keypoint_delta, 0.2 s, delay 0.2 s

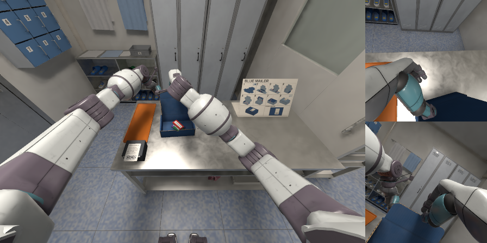R -48 403 655, -4 83 55, -6 -55 83, 2, tips 22 44 153, 30 64 155, 6 70 155. L -131 581 742, 58 63 -52, 5 -66 -75, 85, tips 21 -5 153, 30 -111 155, 6 -110 154. Base. Head 0 48. Camera 1533, 0 74 67, 100 0 0

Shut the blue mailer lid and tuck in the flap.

R499501499500497505500502498t500509499i500498499m500493499 L577497494499497494497504500t500500500i500501499m500500500 B500500500 E500500
